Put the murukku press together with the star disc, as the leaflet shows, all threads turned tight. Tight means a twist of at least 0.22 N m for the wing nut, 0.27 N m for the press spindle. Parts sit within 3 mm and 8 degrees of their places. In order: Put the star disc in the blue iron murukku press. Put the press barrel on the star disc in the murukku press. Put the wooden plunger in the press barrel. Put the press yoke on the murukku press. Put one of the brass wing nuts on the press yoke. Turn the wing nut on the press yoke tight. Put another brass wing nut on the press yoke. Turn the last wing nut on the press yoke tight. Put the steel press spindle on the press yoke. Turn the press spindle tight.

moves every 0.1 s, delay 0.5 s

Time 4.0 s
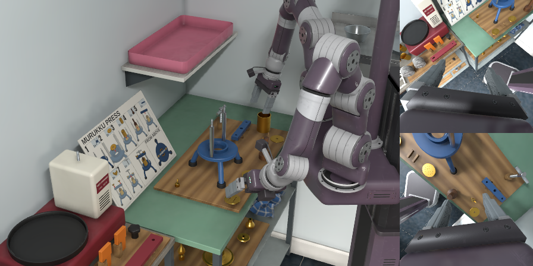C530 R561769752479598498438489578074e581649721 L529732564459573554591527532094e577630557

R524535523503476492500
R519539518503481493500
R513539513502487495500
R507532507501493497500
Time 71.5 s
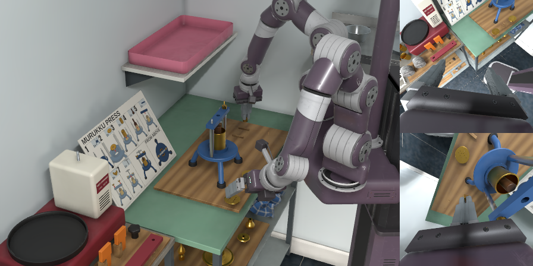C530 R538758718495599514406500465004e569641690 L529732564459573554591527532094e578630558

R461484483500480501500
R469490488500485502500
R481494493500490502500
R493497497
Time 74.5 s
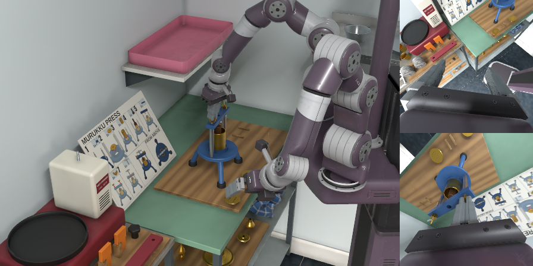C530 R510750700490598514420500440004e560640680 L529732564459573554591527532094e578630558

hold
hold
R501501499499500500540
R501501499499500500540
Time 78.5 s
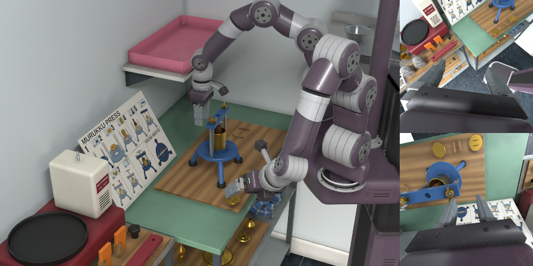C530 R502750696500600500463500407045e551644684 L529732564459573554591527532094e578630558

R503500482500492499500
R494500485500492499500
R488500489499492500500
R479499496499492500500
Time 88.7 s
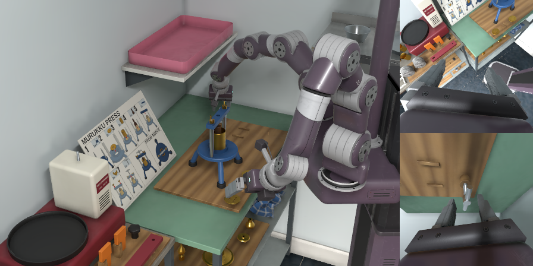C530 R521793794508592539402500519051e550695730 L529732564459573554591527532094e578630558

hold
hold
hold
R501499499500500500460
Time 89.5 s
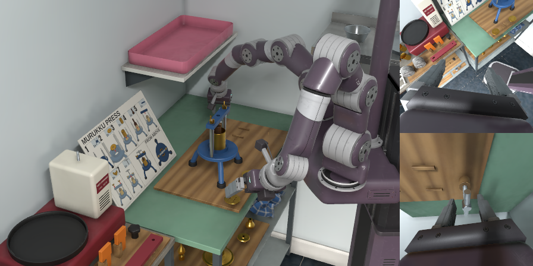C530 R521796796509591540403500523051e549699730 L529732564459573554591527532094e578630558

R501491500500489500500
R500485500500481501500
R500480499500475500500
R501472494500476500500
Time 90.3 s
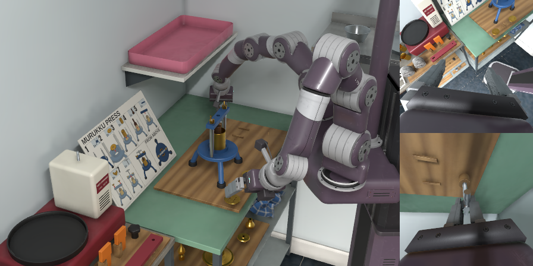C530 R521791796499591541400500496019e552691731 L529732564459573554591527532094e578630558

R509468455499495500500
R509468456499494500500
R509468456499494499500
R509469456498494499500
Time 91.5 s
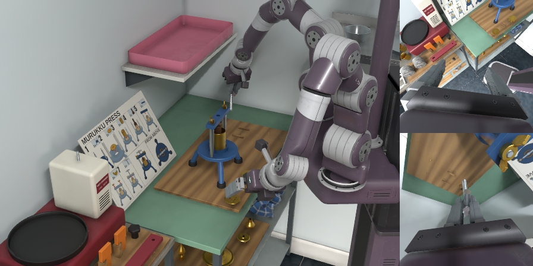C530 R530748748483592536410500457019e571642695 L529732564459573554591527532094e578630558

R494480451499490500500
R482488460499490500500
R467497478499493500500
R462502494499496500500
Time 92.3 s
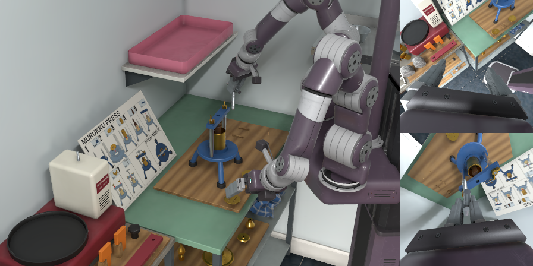C530 R524729712475591532422501437019e585629675 L530732564459573554591527532094e578630558

hold
hold
hold
hold
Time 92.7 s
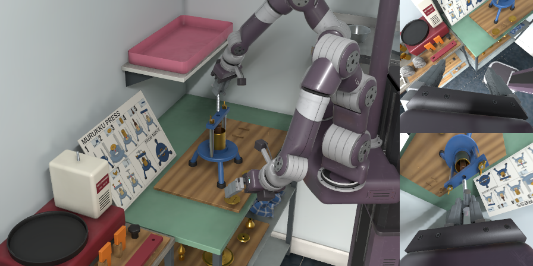C530 R515731714474591531423500436019e577630678 L529732564459573554591527532094e578630558

R500499501
hold
hold
hold
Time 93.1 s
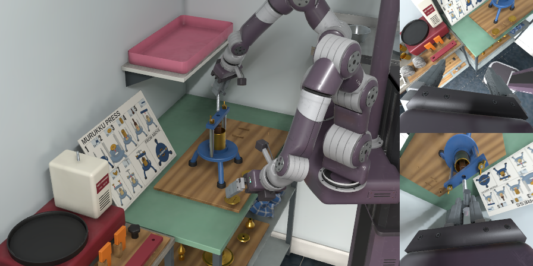C530 R515731714474591531423500436019e577630678 L529732564459573554591527532094e578630558

hold
hold
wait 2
R501505500
R502512500e492503504
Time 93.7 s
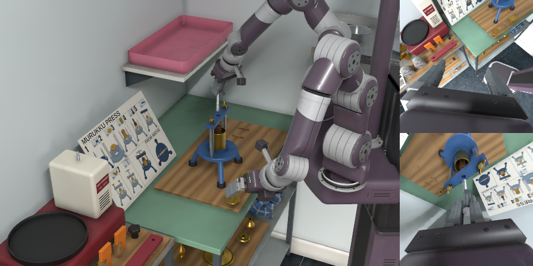C530 R515731714474591531423500436019e577630678 L529732564459573554591527532094e578630558

R502512500e491503504
R501509500e493502503
R501509500e494503503
R501508500e495504502
R501505500e497503501
Re498501501
hold
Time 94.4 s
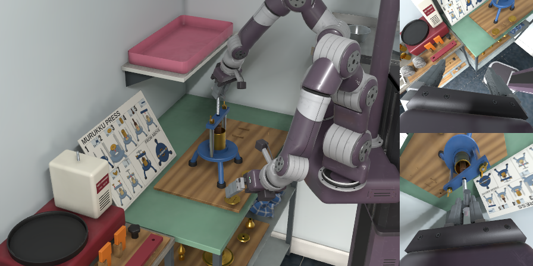C530 R515736714474591531423500436019e574632679 L529732564459573554591527532094e577630557

hold
R501502500500499500540
R501502500500499500540
R500502500500500499540
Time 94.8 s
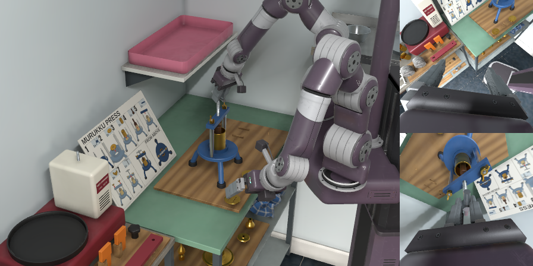C530 R515738714474591532423500436019e573633680 L530732564459573554591527532094e577630557

R500500500500500500526
hold
hold
R501499499499500499500
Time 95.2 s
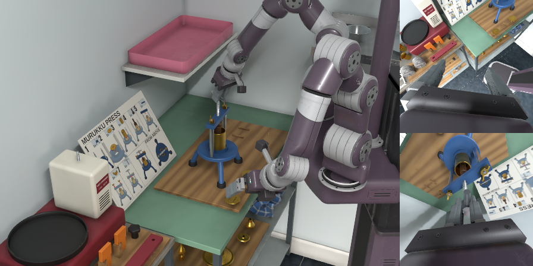C530 R515738714473591532424500435039e573633680 L529732564459573554591527532094e577630557

R498496490496500497500
R496494479493500494500
R500497476492499492500
R503500477492497492500
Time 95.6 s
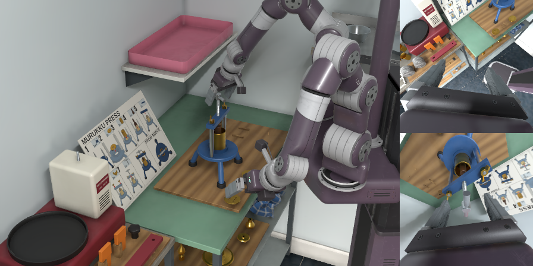C530 R515739714473591532424500435080e573633680 L529732564459573554591527532094e577630557

R498501477492496492500
R490501477491496492500
R482501485491496492500
R477501495491496493500
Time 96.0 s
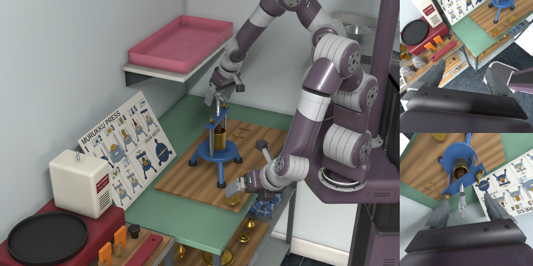C530 R514737708479594525424501435080e570630679 L529732564459573554591527532094e577630557

R472502510491495493500
R472502523492495494500
R482501529495495497500
R498501527498496499500
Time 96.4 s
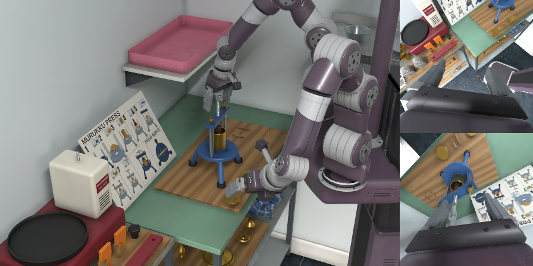C530 R511738698492599512428502431081e563631680 L530732564459573554591527532094e577630557

R513501522500496501500
R523500515501496501500
R531500502501496500500
R534500489500496500500
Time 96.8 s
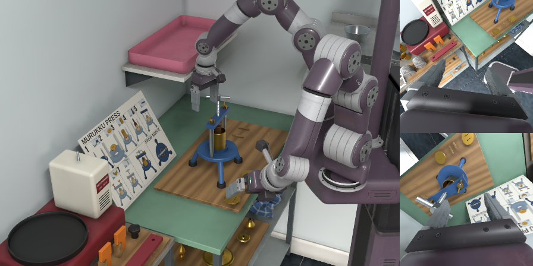C530 R501738704500600501432501427080e552638687 L529732564459573554591527532094e577630557

R530500479500496499500
R522500473500496499500
R507500471500497499500
R493500474500497499500
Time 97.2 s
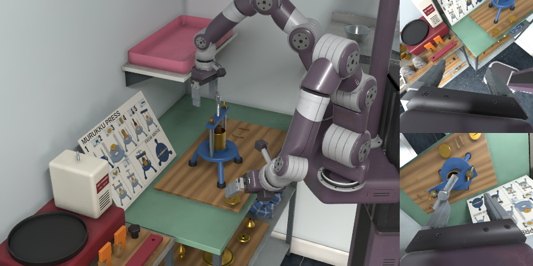C530 R506739712500600500436500423080e556635690 L529732564459573554591527532094e577630557

R483500483500496500500
R476500493499496500500
R471500507499496500500
R469500519500496501500
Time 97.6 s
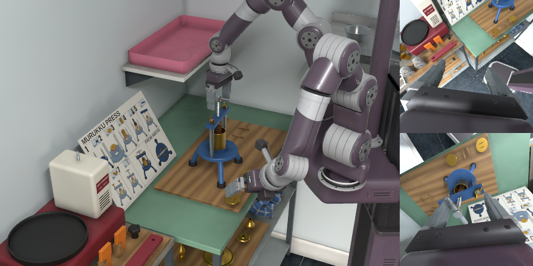C530 R517739703500600500442500419081e562632684 L529732564459573554591527532094e577630557

R479501525500495501500
R495501526500495501500
R510500523500496501500
R520500518501496501500
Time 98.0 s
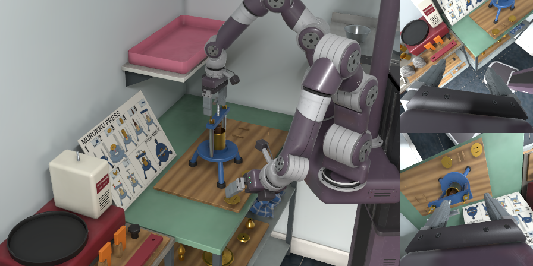C530 R509740697501600500446501416081e556635684 L530732564459573554591527532094e577630557

R531500506501496500500
R537500494500496500500
R534500483500496499500
R525500477501496499500
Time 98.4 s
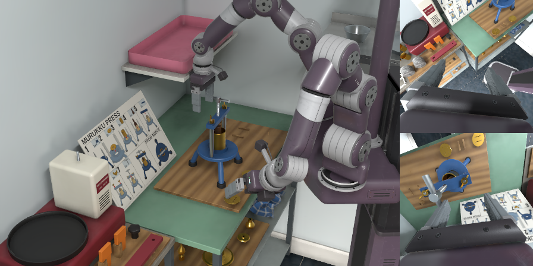C530 R503740707501600499452500412080e553637689 L529732564459573554591527532094e577630557

R510500474500496499500
R496501473499497499500
R485501480500497500500
R476500491500496500500
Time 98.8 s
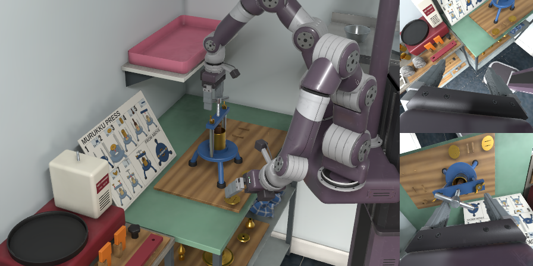C530 R515741708499600499457499410081e561633687 L529732564459573554591527532094e577630557

R469500503499496500500
R467500514499496501500
R477501522500495501500
R493501525500495501500
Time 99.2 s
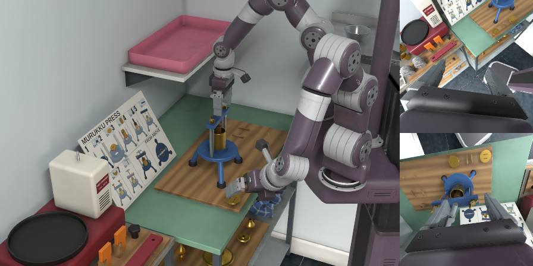C530 R518741697500600500462500407081e561632682 L530732564459573554591527532094e577630557

R507500523500496501500
R518500520501496501500
R531500510501496500500
R539500499500496500500
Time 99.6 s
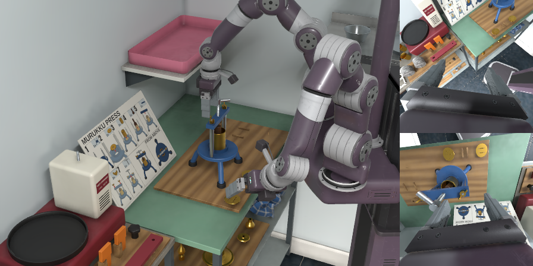C530 R505742700501600500468500405080e553637686 L529732564459573554591527532094e577630557

R536500489500496499500
R527500481501496499500
R513500475500497499500
R500501473499497499500
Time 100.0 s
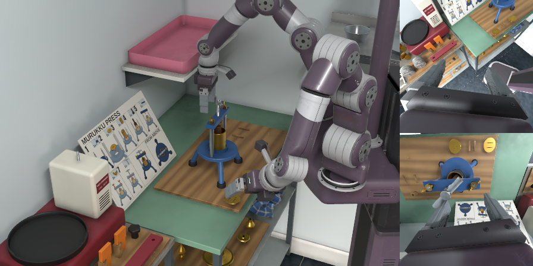C530 R509742709499600500474500403080e557636689 L529732564459573554591527532094e577630557

R487501479500496499500
R476500487500496499500
R468500498499496500500
R466500508499496501500
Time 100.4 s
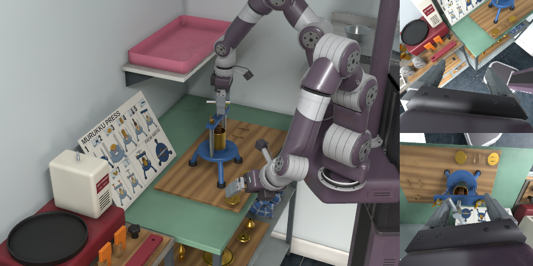C530 R522743703499600501481500402081e564632684 L529732564459573554591527532094e577630557

R476501518500496501500
R490501524500496501500
R504500525500496501500
R515500522500495501500
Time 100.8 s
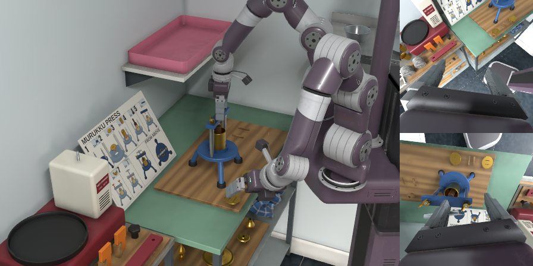C530 R513743696501600500486500401080e557634683 L530732564459573554591527532094e577630557

R530500514500495500500
R537500508501496500500
R521500511
R500499517
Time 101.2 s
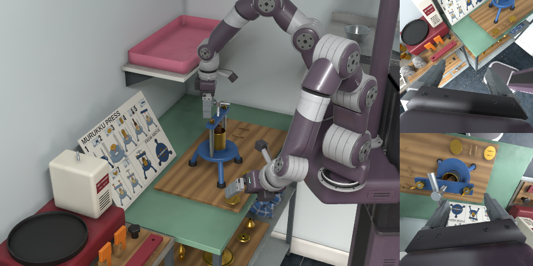C530 R507744705500600500492500400080e554637687 L529732564459573554591527532094e577630557

R492500513
hold
hold
hold
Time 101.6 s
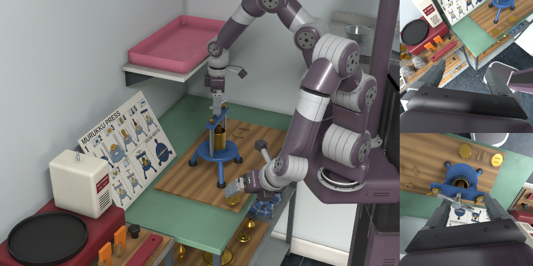C530 R518744709499600500498500400080e560635689 L529732564459573554591527532094e577630557

hold
hold
R501499500
R502499500
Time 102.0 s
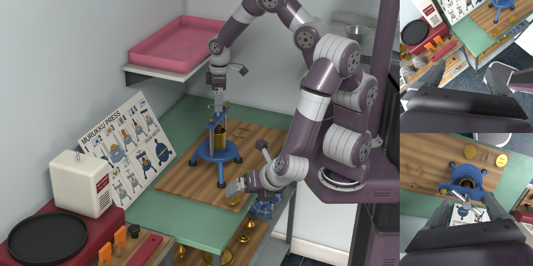C530 R515744714500600500498500400080e558636691 L529732564459573554591527532094e577630557

hold
hold
hold
R501499499500500500460
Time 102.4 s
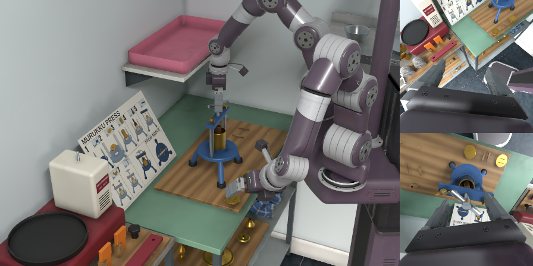C530 R516744713500600500498500400080e558636691 L529732564459573554591527532094e577630557

R501499500500500500460
R501499500500500500460
R501499500500500500460
hold
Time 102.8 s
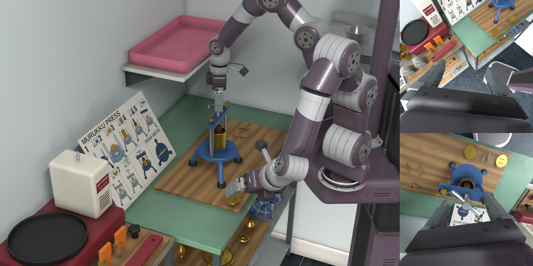C530 R516744713500600500498500400080e558636691 L529732564459573554591527532094e577630557

hold
R501499500500510500500
R501499500500528500500
R501500500500539500500
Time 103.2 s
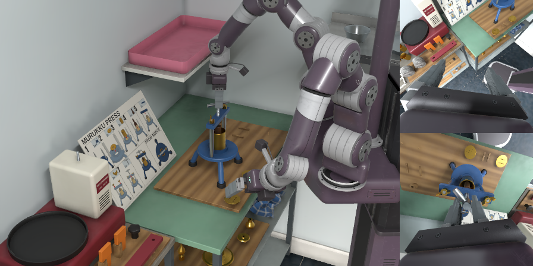C530 R516744713500600500498500400020e558636691 L529732564459573554591527532094e577630557

R501500500500541500500
R501500500500539501500
R501500500500537501500
R501500500499534500500
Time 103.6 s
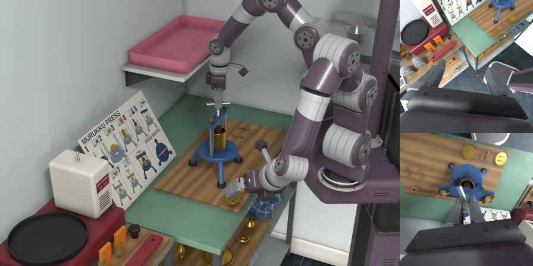C530 R516744713500600500478500402019e558636691 L529732564459573554591527532094e577630557

R501499500499532500500
R501499500500530501500
R501499501500529501500
R501499501500522500500
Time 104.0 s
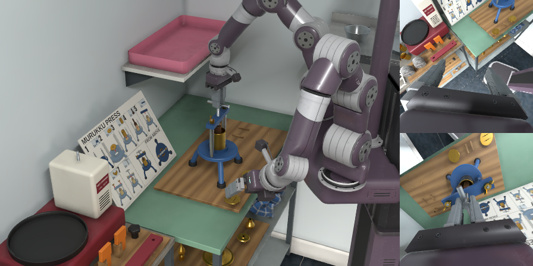C530 R516744713500600500423500436019e558636691 L529732564459573554591527532094e577630557

R502499501500511500500
hold
hold
R502499500501503500517
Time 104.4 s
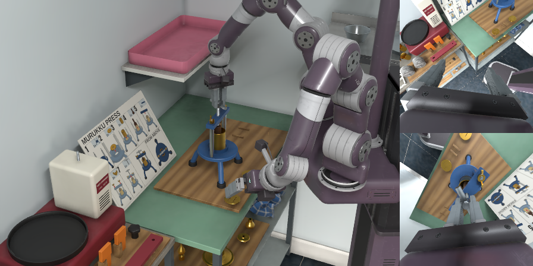C530 R516745713500600500405500470020e558636691 L529732564459573554591527532094e577630557

hold
R502499500500502500500
hold
hold
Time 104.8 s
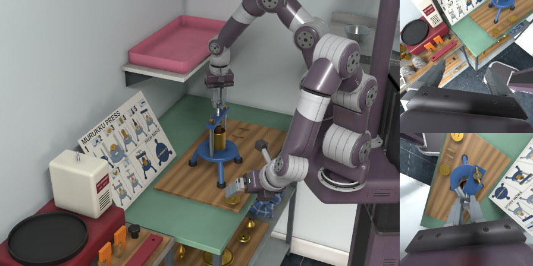C530 R516745713500600499403500477020e558636691 L529732564459573554591527532094e577630557

hold
R501493501
R501482501
R509476504503496503500
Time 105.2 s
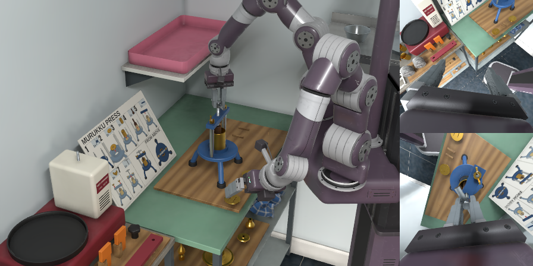C530 R516745713500600500402500478030e558636691 L529732564459573554591527532094e577630557

R524478511508489508500
R534483516512484511500
R538489518515482511500
R534494517514484509500
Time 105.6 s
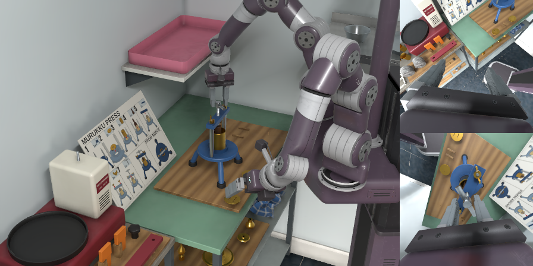C530 R516741713500600500402500479037e560634690 L529732564459573554591527532094e577630557

R525496513511488506500e522492491 Le500501500
R515498508508492503500e512495495
R506500504e504497498 Le500501500
hold
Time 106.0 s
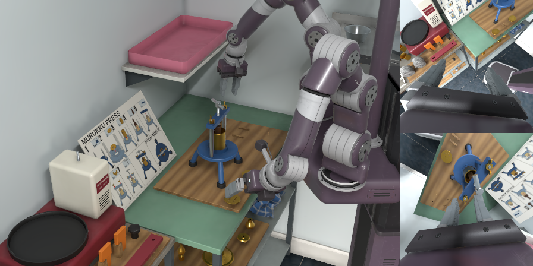C530 R529734720483598514410491458037e578627684 L530732564459573554591527532094e577630557

hold
hold
hold
hold
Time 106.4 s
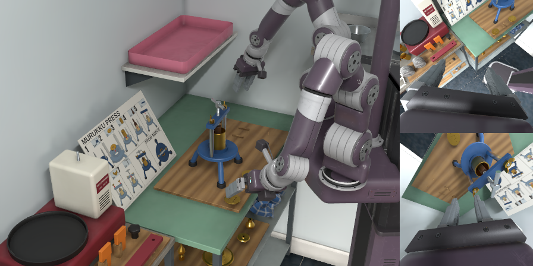C530 R536733723474594523416490446037e584625681 L530732564459573554591527532094e577630557

R500500501
hold
hold
R500499500500500501500
hold
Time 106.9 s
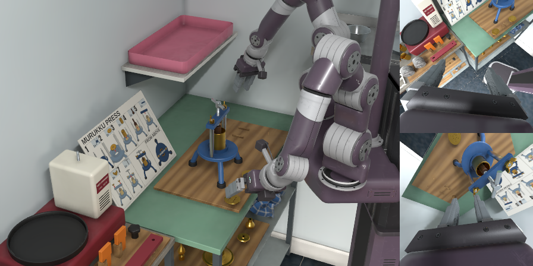C530 R536733723475594523416491446037e584625681 L529732564459573554591527532094e577630558

hold
hold
hold
hold
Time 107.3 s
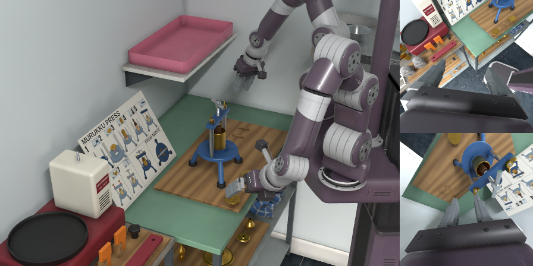C530 R535733723474594523416490446037e584625681 L529732564459573554591527532094e577630558

hold
hold
hold
hold
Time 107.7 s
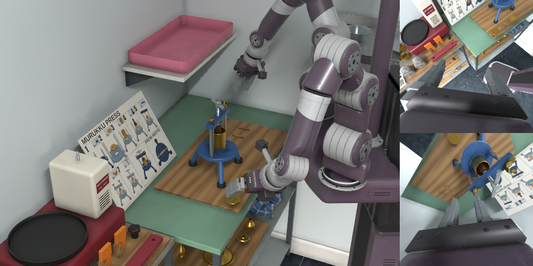C530 R535733723474594523416490446037e584625681 L529732564459573554591527532094e577630558

hold
hold
hold
hold
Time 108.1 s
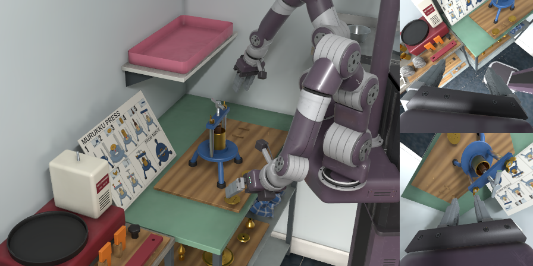C530 R535733723474594523416490446037e584625681 L529732564459573554591527532094e577630558

done
